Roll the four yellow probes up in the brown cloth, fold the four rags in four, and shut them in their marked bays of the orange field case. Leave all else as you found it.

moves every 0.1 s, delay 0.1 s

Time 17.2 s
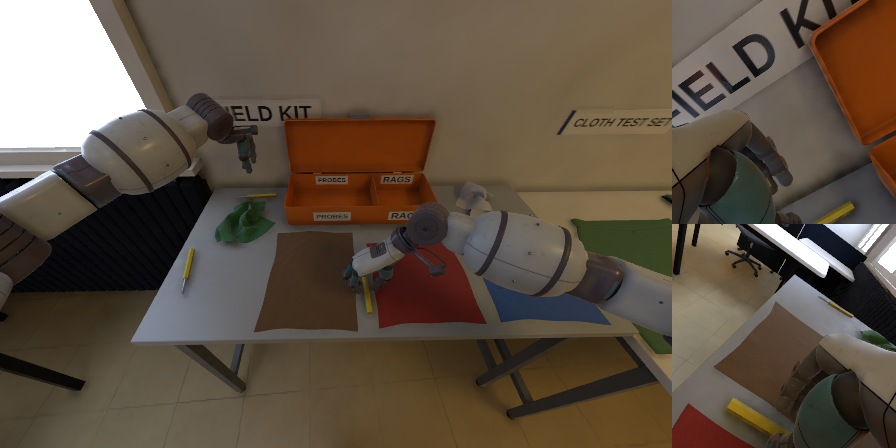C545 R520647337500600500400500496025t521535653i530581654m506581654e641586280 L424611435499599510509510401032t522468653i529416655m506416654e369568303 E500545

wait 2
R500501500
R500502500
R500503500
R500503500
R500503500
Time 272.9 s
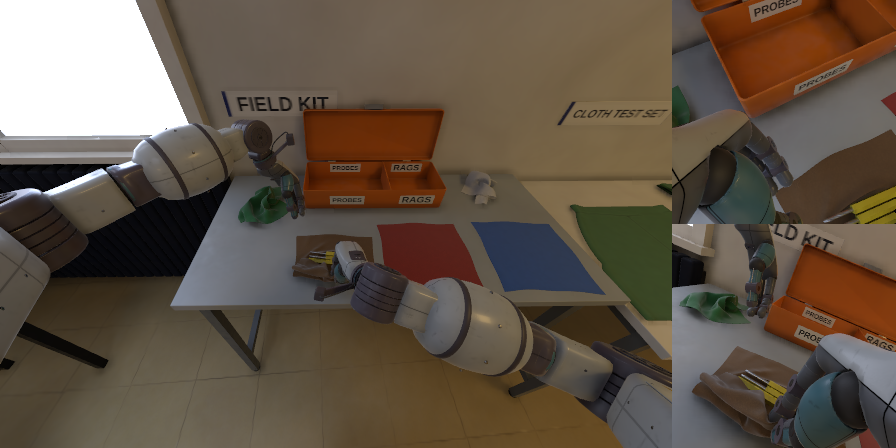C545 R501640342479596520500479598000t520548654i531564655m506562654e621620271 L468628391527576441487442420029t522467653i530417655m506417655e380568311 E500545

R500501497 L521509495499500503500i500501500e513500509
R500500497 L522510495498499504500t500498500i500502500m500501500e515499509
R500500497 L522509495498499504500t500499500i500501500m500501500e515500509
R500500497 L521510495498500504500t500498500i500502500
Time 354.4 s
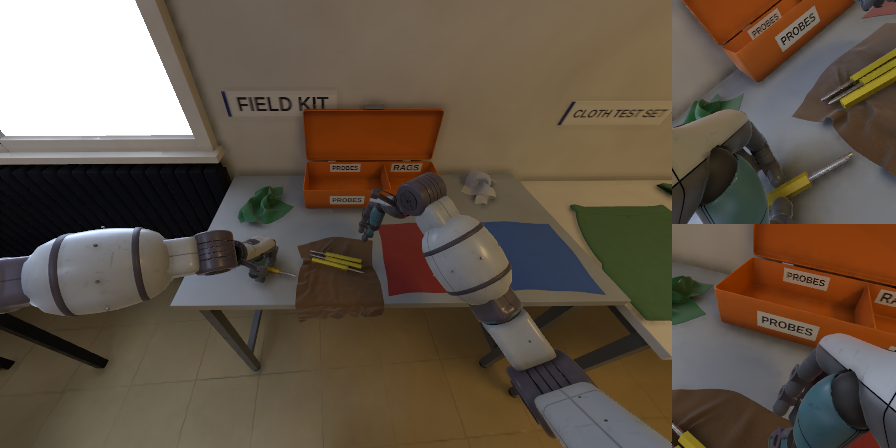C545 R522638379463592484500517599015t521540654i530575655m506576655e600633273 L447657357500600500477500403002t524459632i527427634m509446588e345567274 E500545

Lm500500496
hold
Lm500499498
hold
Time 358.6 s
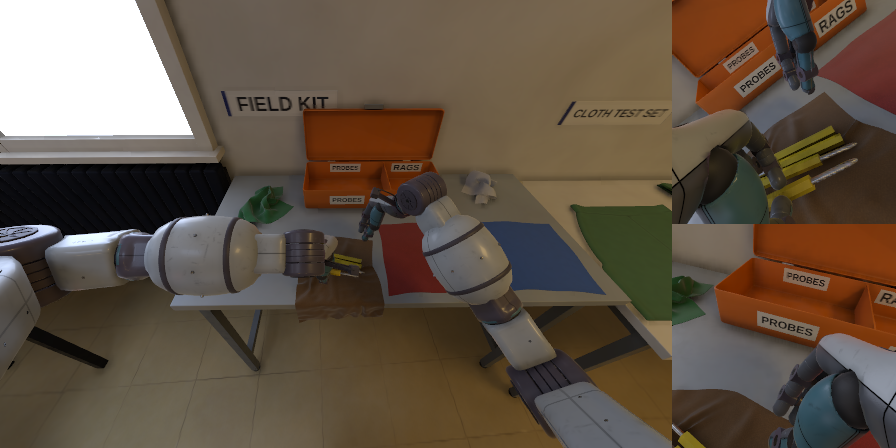C545 R522638379463592484500517599015t521540654i530575655m506576655e600633273 L494647349500600500488500401001t524458633i527428635m509444581e376579304 E500545

L508515499500499500500e510507503
L502513500
L501508500
hold
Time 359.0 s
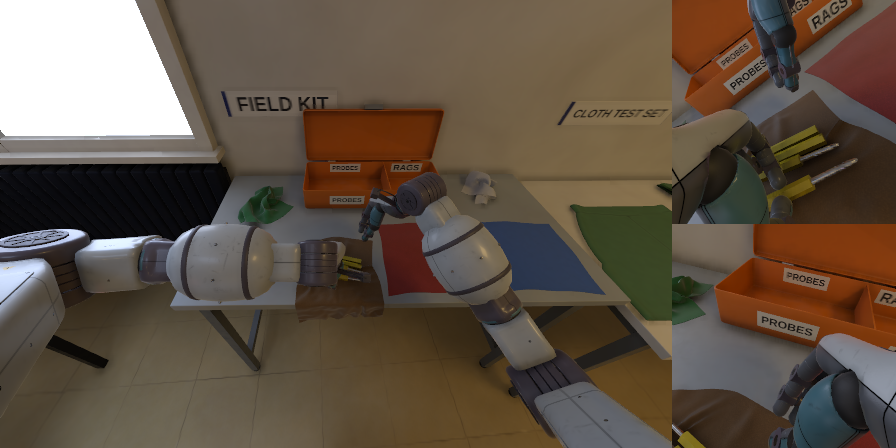C545 R522638379463592484500517599015t521540654i530575655m506576655e600633273 L498653348500600500490500401001t524458633i527428635m509444581e381583306 E500545

L499502500
hold
hold
hold
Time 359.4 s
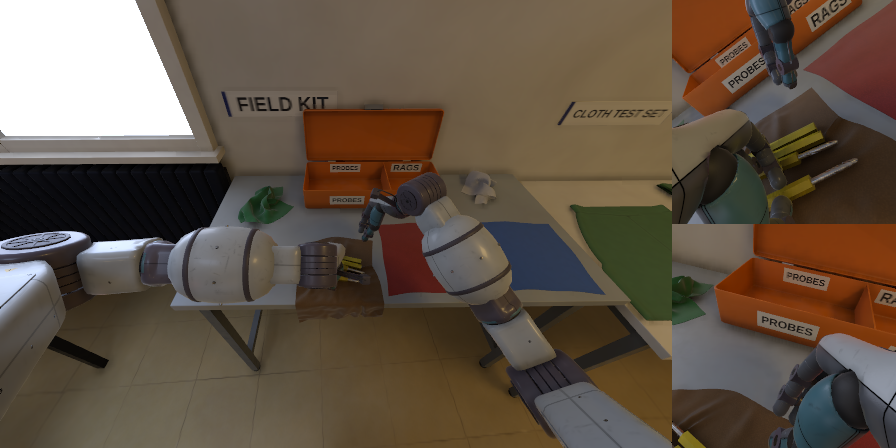C545 R522638379463592484500517599015t521540654i530575655m506576655e600633273 L498654348500600500490500401001t524458633i527428635m509444581e381584306 E500545

hold
L500502500
L500503499
L500503499
L500503500
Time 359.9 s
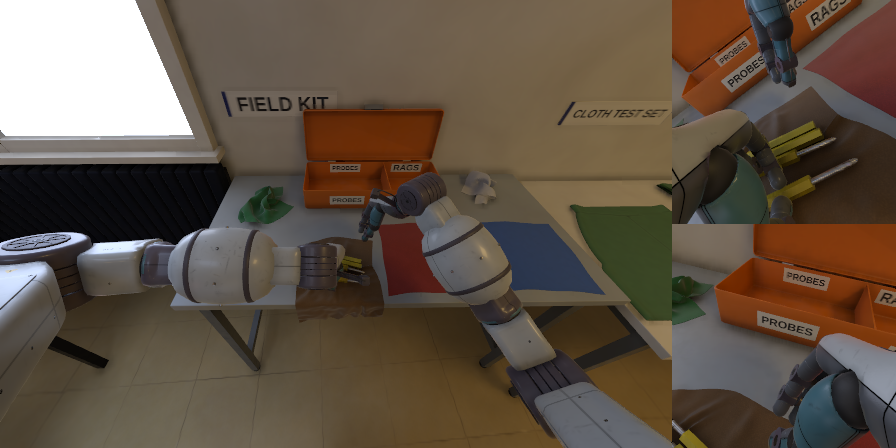C545 R522638379463592484500517599015t521540654i530575655m506576655e600633273 L498655348500600500490500401001t524458633i527428635m509444581e381584305 E500545

L500503500
L500503500
L500500500
hold
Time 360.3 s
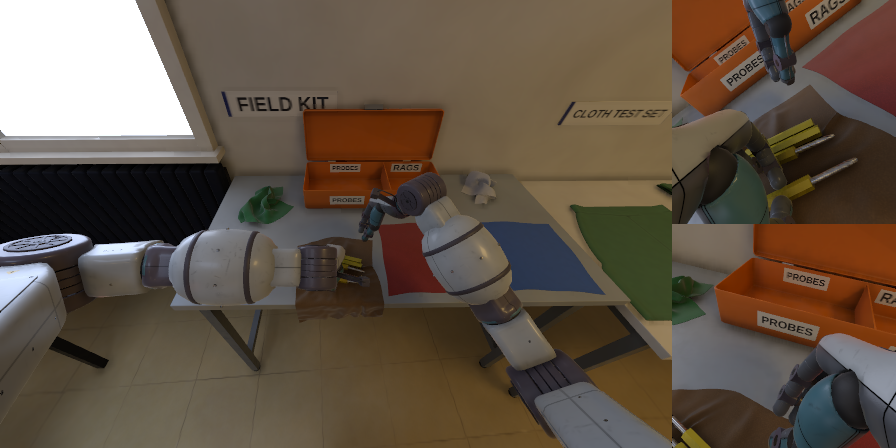C545 R522638379463592484500517599015t521540654i530575655m506576655e600633273 L498656348500600500490500401001t524457633i527428635m509444581e381585305 E500545

hold
hold
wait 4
Lt501498500
Lt500499500i500502500
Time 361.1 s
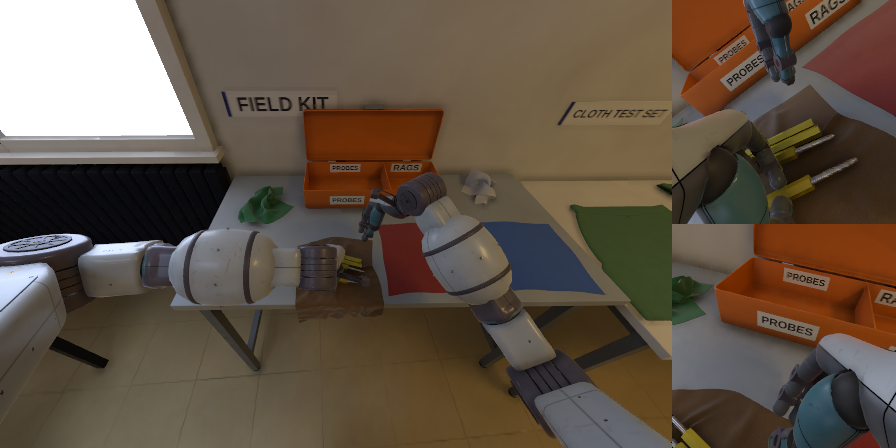C545 R522638379463592484500517599015t521540654i530575655m506576655e600633273 L498656348500600500490500401001t524457633i527428635m509444581e381585305 E500545

Lt500500499i500499500
Lt500501500
L501500500
Lt500502500i500499500
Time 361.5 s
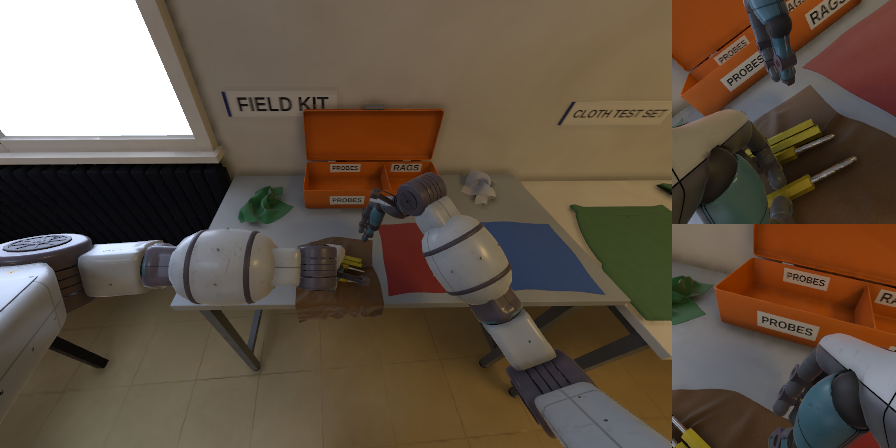C545 R522638379463592484500517599015t521540654i530575655m506576655e600633273 L498656348500600500490500401001t524458633i527427635m509444581e381585305 E500545

Lt500503500i500498500
Lt500502500i500497500
Lt500499500i500499500
Lt500502500i499496500
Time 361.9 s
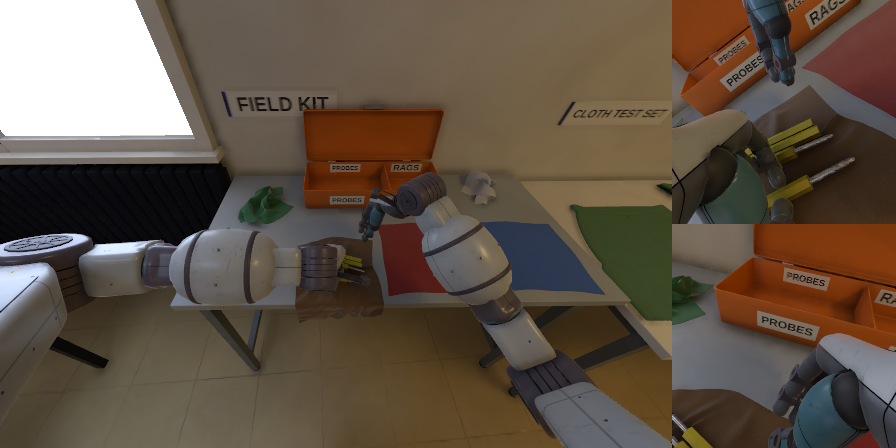C545 R522638379463592484500517599015t521540654i530575655m506576655e600633273 L498656348500600500490500401005t524460633i527426635m509444581e381585305 E500545

hold
hold
Lt500500501i501500500
Lt500503500i500497500m500501504
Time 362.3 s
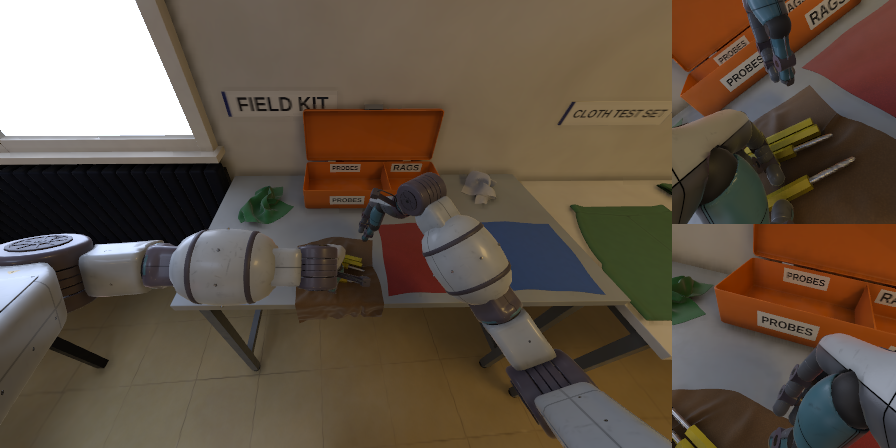C545 R522638379463592484500517599015t521540654i530575655m506576655e600633273 L498656348500600500490500401008t524462633i527422635m509444581e381585305 E500545

Lt500503500i499496500m500500507
Lm500501509
Lm500500507
Li499498500
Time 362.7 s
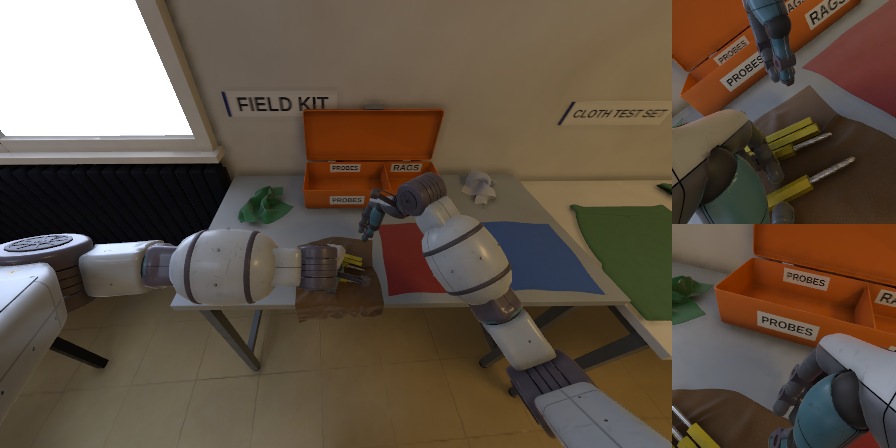C545 R522638379463592484500517599015t521540654i530575655m506576655e600633273 L498656348500600500490500401012t524465633i526419635m509445588e381585305 E500545

Li499499501m500500502
hold
Lm500500501
L499499500
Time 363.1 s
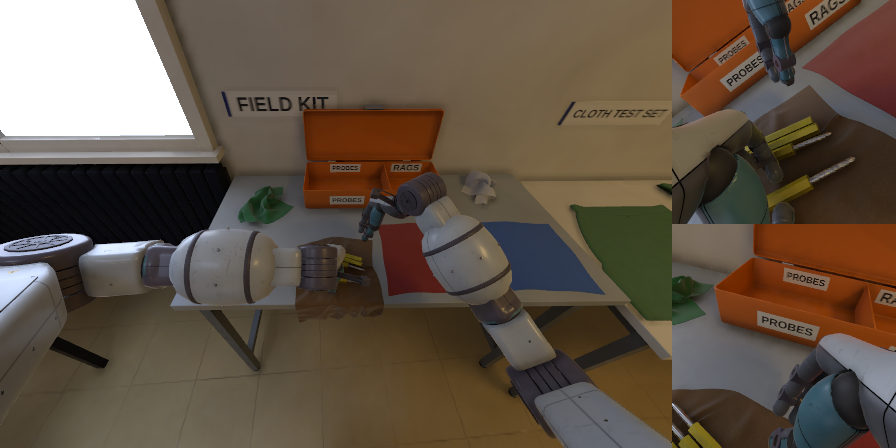C545 R522638379463592484500517599015t521540654i530575655m506576655e600633273 L498656348500600500490500401013t524465633i526417636m509446592e381585305 E500545

L499497500
L500493500t500501500
L499488502499499499500
L497483504i500500499
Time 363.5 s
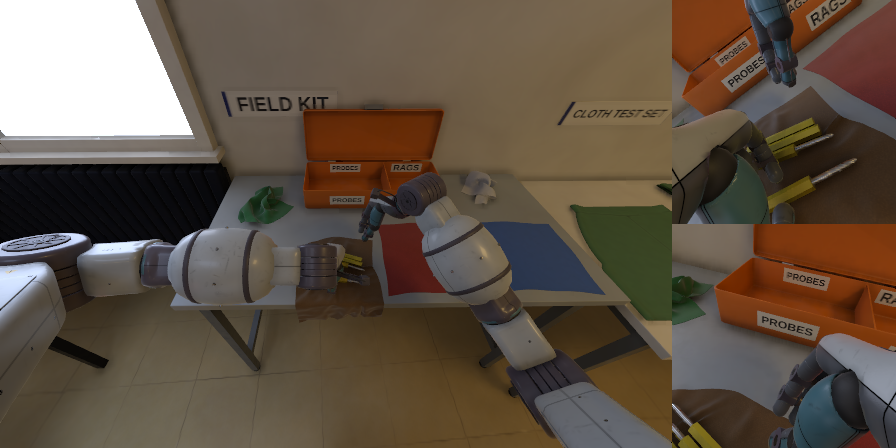C545 R522638379463592484500517599015t521540654i530575655m506576655e600633273 L498654348500600500490500401013t524465633i526417636m509445593e381585305 E500545

L493479509499497496500t500503500i500498499
L489477514498494494500t500501500i500500499e486488495
L485479518498492492500t500504500i499496500e483488492
L485481520498491491500t501501500i500499500e483490491
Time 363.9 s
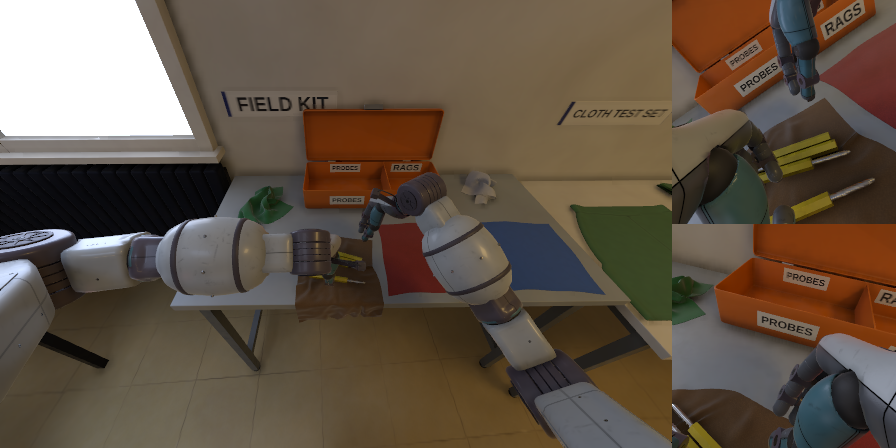C545 R522638379463591484500517599015t521540654i530575655m506576655e600633273 L495647352505600499494499400016t524467633i526416635m509445593e377581304 E500545

L486486518497492491500t500504500i499496500
L488488517498493492500t500501500i500499500
L491491513499495494500t500503500i500497500
L494494508499496496500
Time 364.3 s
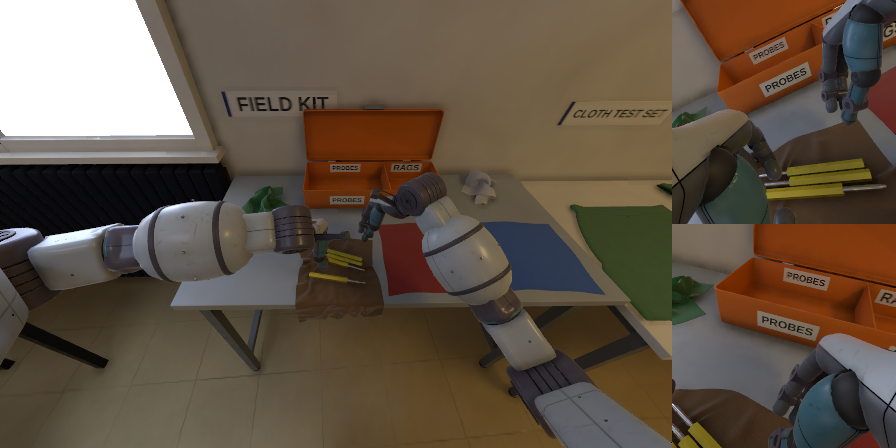C545 R522638379463592484500517599015t521540654i530575655m506576655e600633273 L490640359517598497505496400021t524470633i525413635m509445593e371578300 E500545

L496496505
hold
hold
hold
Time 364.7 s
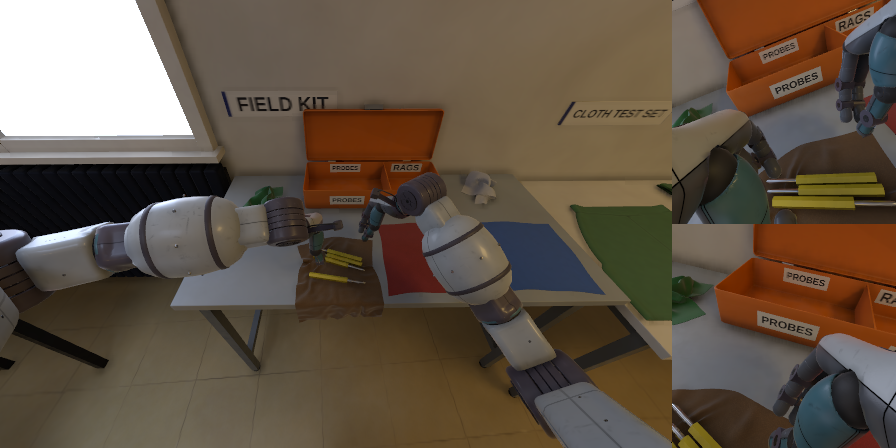C545 R522638379463592484500517599015t521540654i530575655m506576655e600633273 L489638362521598496509494401023t524472633i525411635m509445593e369578299 E500545

Lt500500501i500500501
Lt500504507i499494509m500500508
Lt500516517i500480518m498490533
Lt502531518i502467516m497458555
Lt501535510i504473508m497430548
Lt498523502i505482500m500438524
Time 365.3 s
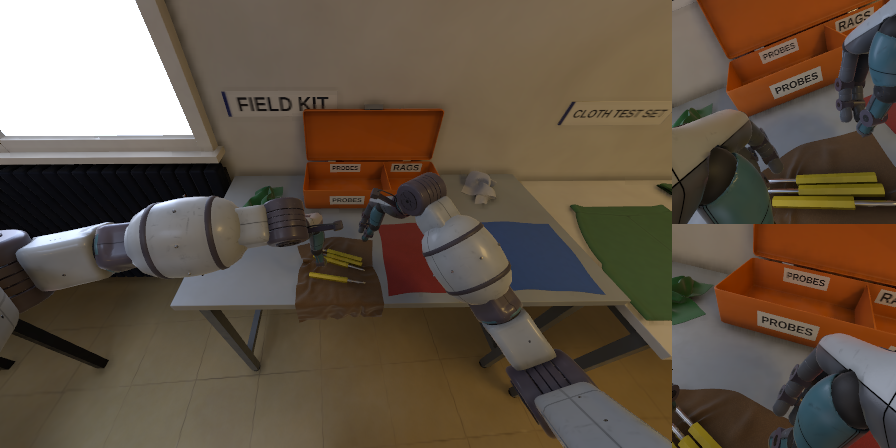C545 R522638379463592484500517599015t521540654i530575655m506576655e600633273 L489638361521598496509494401075t525497652i526381655m505420642e369578299 E500545

Lt496509499m501468504
Lt497504499m500488499
hold
Lm500497500
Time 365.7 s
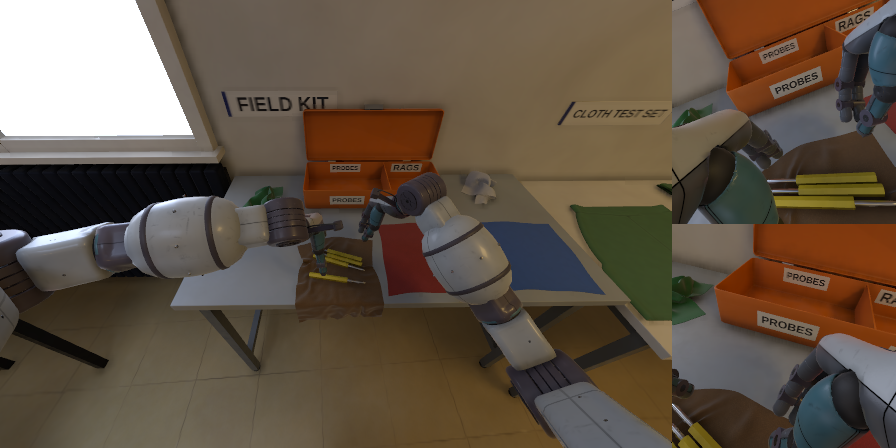C545 R522638379463592484500517599015t521540654i530575655m506576655e600633273 L489638361521598496508494401119t522512652i530370653m506372654e369578299 E500545

Lt500499500i500501500m500500501
Lm500501500
L500500501500499499500t500498501i500502501m500503500
R499501499 L501501503t500498501
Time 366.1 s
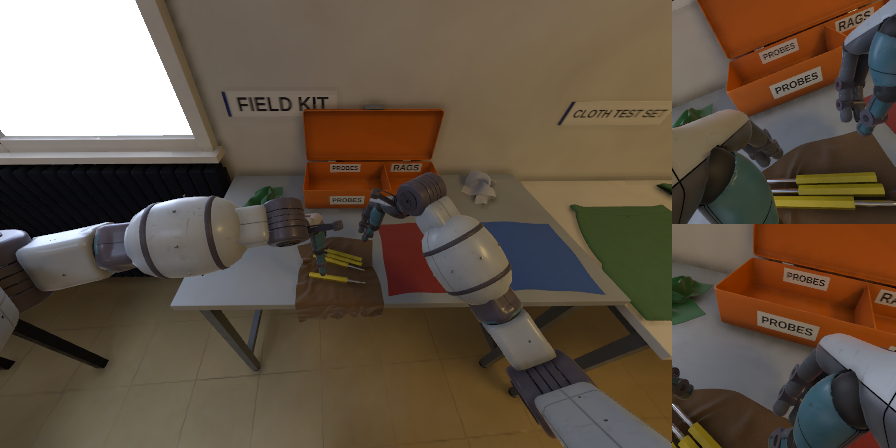C545 R522638379463592484500517599015t521540654i530575655m506576655e600633273 L489638361521598496509494401119t522513652i530371654m506371654e369578299 E500545

L500501504500499499500t500495501i500505501m500502500
R499501499501500500500 L500501504499499499500t500497501i500503501m500501500
R499500499 L500501505499498499500t500494501i500502500m500501500
R498501499501501499500 L501501505t499500500m500501500
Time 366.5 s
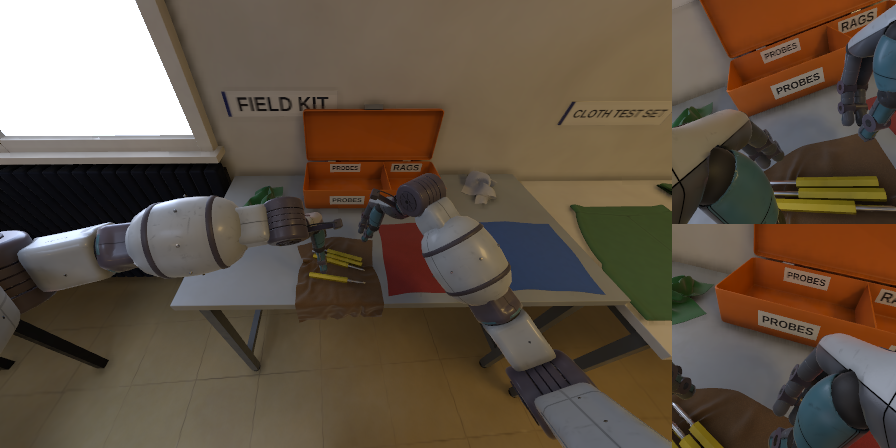C545 R522639379463592485500517599015t521540654i530575655m506576655e600633273 L489638363522597496510494401115t522509653i530375655m506373654e369578299 E500545

R498501499 L501501505500499499500t500499499i500503499m500504500
L500501505500499498500t500497500i500504500m500505500
R499501499 L500501505500498498500t500495500i500505500m500507500
R499500499 L500501505t500495500i500505500
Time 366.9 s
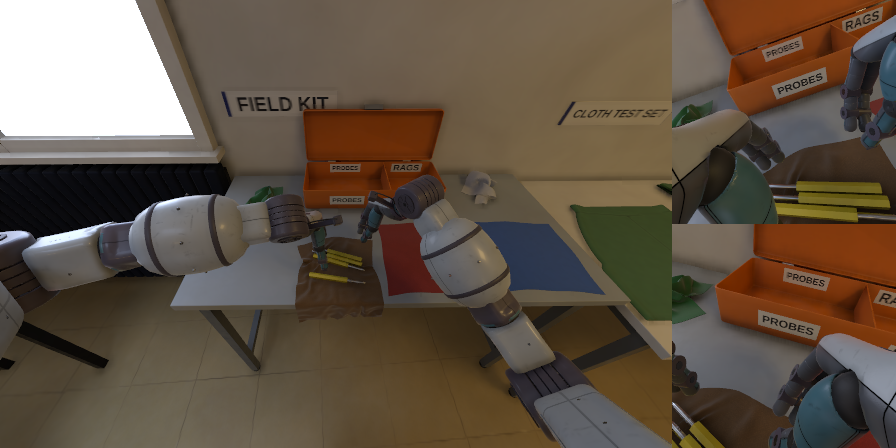C545 R521639378464592486501516599015t521540654i530575655m506576655e599634272 L489639365524597496512493401108t522506653i530379654m506376654e370579299 E500545

R498501498501500500500 L501501505500498499500t500496500i500505500m500505500
R499501499501501500500 L500501505t500496500i500505500m500505500
R499501499 L500501505499499499500t500496500i500505500m500507500
R499500499 L500502505499499498500t500496500i500505500e501498501
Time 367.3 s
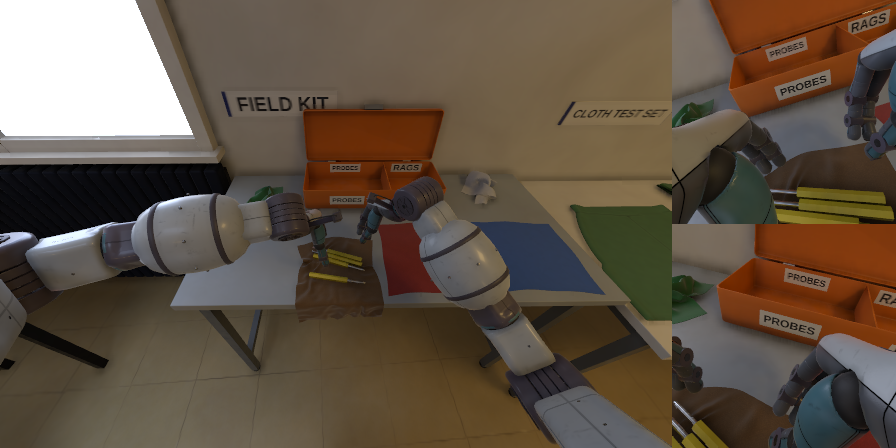C545 R521640378464592487501515599015t521540654i530575655m506576655e599634272 L489639367526597496514493401095t522500653i529385655m506383654e370579300 E500545

R498501499 L500502505500498498500t500494500i500505500m500505500
R498501499501500500500 L500501505500498499500t500496500i500505500m500505500
R499501499 L501501505500498499500t500495500i500505500m500505500
R499501498 L501501505i500505500m500505500
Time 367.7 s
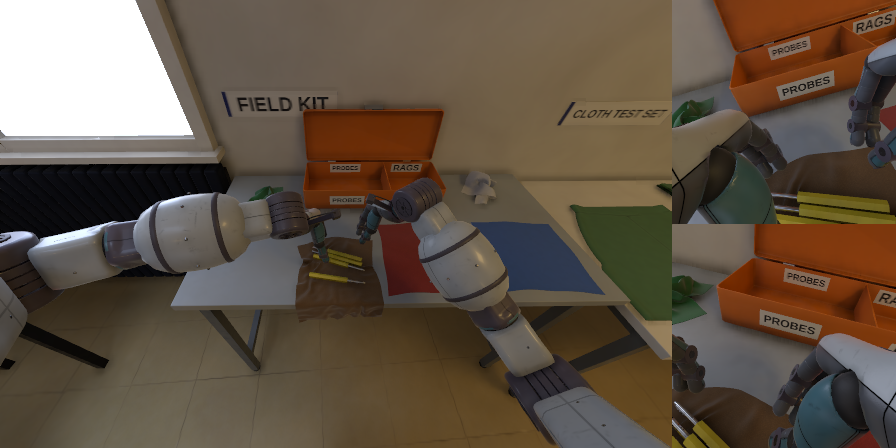C545 R520640377464592487502514599015t521540654i530575655m506576655e599635271 L489640369528596496516491402082t522494653i529392655m506391654e371579300 E500545

R499501499500501499500 L500502504499499499500t500494500i500505500m500505500
R499501499 L500501505499499499500t500492500i500505500m500505500
R499501499 L500501505500498498500t500490500i500505500m500505500
R499502499501500500500 L500501505500498498500t500497500i501505500m500505500
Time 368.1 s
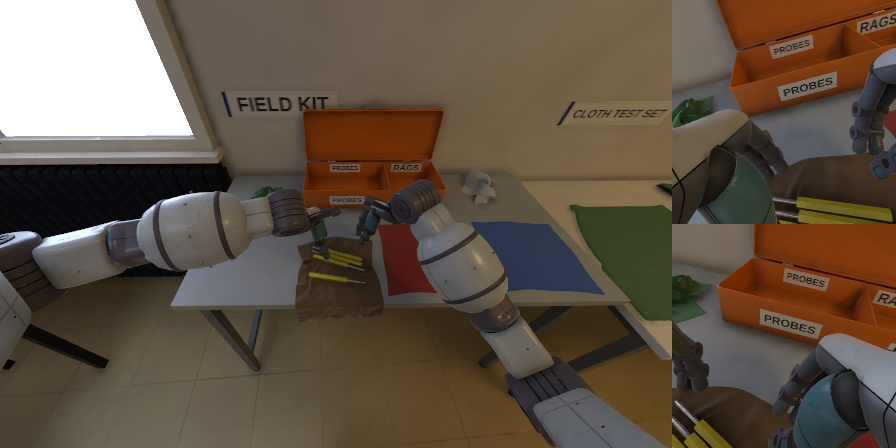C545 R520640377464593488503514599015t521540654i530575655m506576655e599635271 L489640371529596496518490402069t522488653i529399655m506397654e371580300 E500545

R498501499 L500502504t500496500i501505500m500505500
R498501499 L500501505499499499500i500505500m500505500
R499501499i500501500m500501500 L500501505499498499500t500494500i500505500m500505500
R499501499501501500500 L500501505500498499500t500496500i500505500m500505500
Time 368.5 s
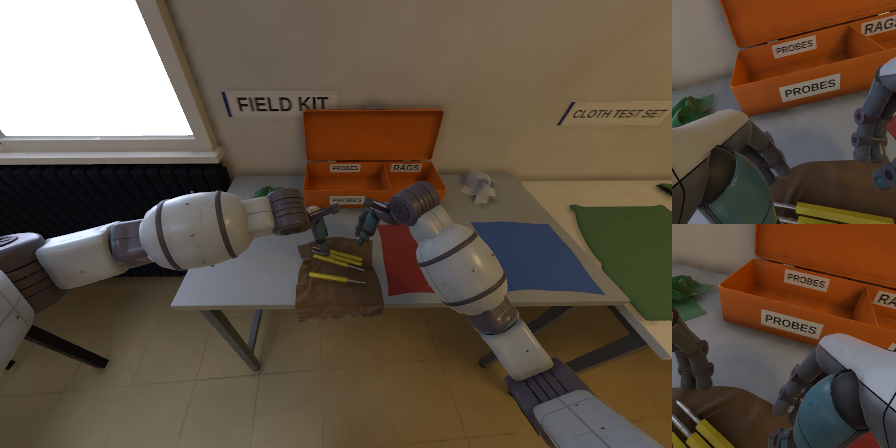C545 R519641377464593489503513599015t521540654i530575655m506576655e598636270 L490641373531595496519489402057t522481654i530405655m506403654e372581300 E500545

R499501498 L500501505500498499500t500495500i500505500m500505500
L500501505t500496500i500505500m500505500
R499500499 L500501505500499499500t500494500i500505500m500505500
R499501500500500499500 L500501505500499498500i500505500m500505500
